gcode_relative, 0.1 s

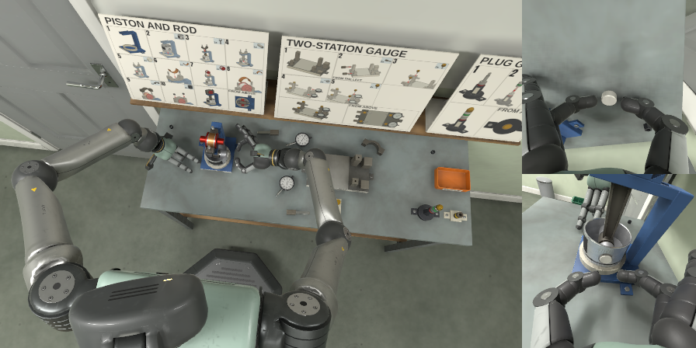R 578 -6 57, 11 91 -39, 95 2 30, 20, tips 0 -20 129, 23 102 129, 0 18 131, -23 102 129. L 577 235 5, 18 -16 -97, 51 86 -4, 30, tips 0 25 129, 23 -100 132, 0 -23 131, -23 -101 131. Base. Camera 165 -145 1307, 27 3 -96, 12 -99 0

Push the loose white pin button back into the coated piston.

T1 G91 G1 X0.0 Y0.0 Z0.0 A0.0 B0.0 C0.0 S20.5
T2 G91 G1 X0.0 Y0.0 Z0.0 A0.0 B0.0 C0.0 S16.4
T2 M100 (thumb) 0.0 -3.0 0.0
T2 M100 (middle) 0.0 3.0 0.0
